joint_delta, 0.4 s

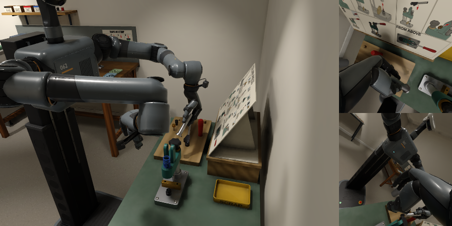R joints 92 66 -91 78 160 -104 -117, 496 -206 307, -21 30 -93, -79 51 34, 44, tips 17 16 124, 26 77 125, 6 77 125, -13 40 67. L joints 54 57 -53 106 82 -89 124, 554 128 189, -25 -64 -72, -28 -67 69, 9, tips 16 -29 123, 24 -55 126, 6 -54 125, -13 -42 57. Torso joints 709. Base. Camera 865 -737 742, -36 80 -48, 92 39 -4

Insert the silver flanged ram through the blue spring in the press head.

R432528683545539586751499t500500500i500500500m500500500r500500500 L452504579479646538485491t504470488i498519492m500514492r500501500
